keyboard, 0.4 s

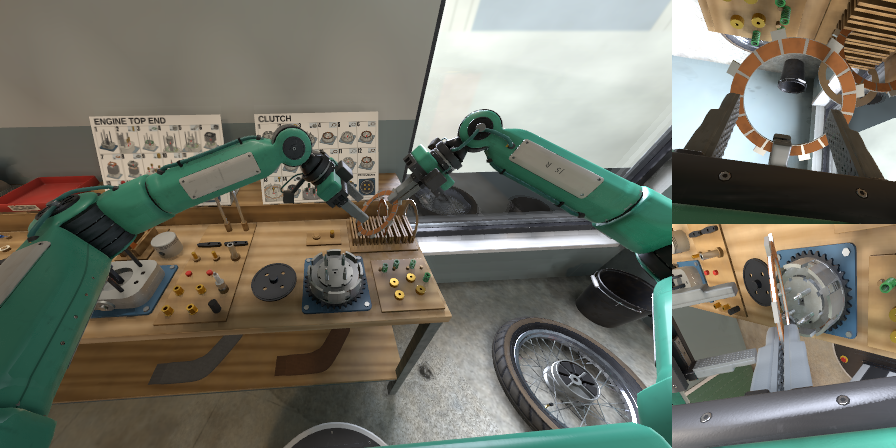R 140 307 446, -67 74 -3, 74 67 4, 2. L 56 318 433, 68 73 4, -5 -1 100, 72. Base. Camera 548, 0 65 76, 100 0 0

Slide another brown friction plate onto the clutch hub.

R> f2 s5 j2 x2 L> d6 r3 w4 l1
